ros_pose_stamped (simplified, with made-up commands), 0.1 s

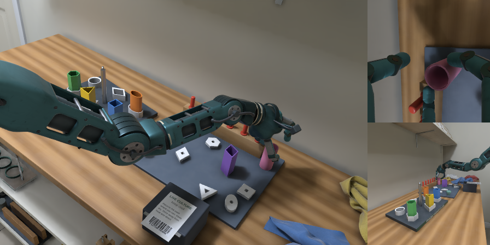R 707 -323 94, 46 -32 -83, -68 47 -56, 58, tips 0 -37 152, 32 19 152, -32 19 152. Base. Camera -79 -485 711, 68 41 -61, 58 -81 10
pose: {position: {x: 0.7069, y: -0.3232, z: 0.0939}, orientation: {x: -0.444, y: 0.847, z: -0.258, w: 0.136}}
gripper: {position: 0.0578}
thumb: {thumb_x: 0.0000, thumb_y: -0.0373, thumb_z: 0.1522}
index: {index_x: 0.0321, index_y: 0.0185, index_z: 0.1521}
middle: {middle_x: -0.0323, middle_y: 0.0187, middle_z: 0.1522}
base: {forward: 0.0000, left: 0.0000, turn_left: 0.000}

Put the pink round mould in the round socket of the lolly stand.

pose: {position: {x: 0.7071, y: -0.3231, z: 0.0947}, orientation: {x: -0.444, y: 0.847, z: -0.258, w: 0.136}}
gripper: {position: 0.0556}
thumb: {thumb_x: 0.0000, thumb_y: -0.0353, thumb_z: 0.1522}
index: {index_x: 0.0301, index_y: 0.0175, index_z: 0.1521}
middle: {middle_x: -0.0303, middle_y: 0.0177, middle_z: 0.1522}
base: {forward: 0.0001, left: 0.0000, turn_left: 0.000}
